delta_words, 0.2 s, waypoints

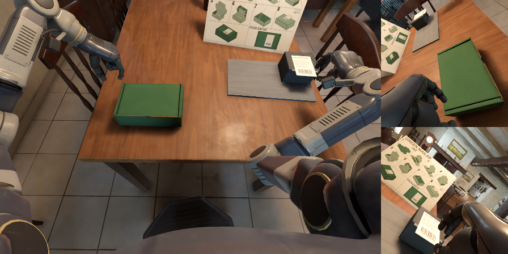R 442 427 458, 6 87 49, 9 -50 86, 23, tips 15 28 125, 24 66 125, 6 65 125, -10 40 67, -22 39 60. L -266 433 441, -12 99 -8, -96 -14 -23, 21, tips 15 -22 125, 15 -72 125, 6 -44 74, -10 -40 66, -21 -39 60. Base. Head -9 60. Camera 1338, 0 87 49, 100 0 0

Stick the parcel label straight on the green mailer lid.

R right 1 down 31 away 19 tipaway 13 ccw 1 tipright 1 close 1t500500500i500500500m500500500r500500500l500500500 L right 0 ccw 1 close 1t500500500i499500501m499500500r499500500l500500500 B500500500 E501497
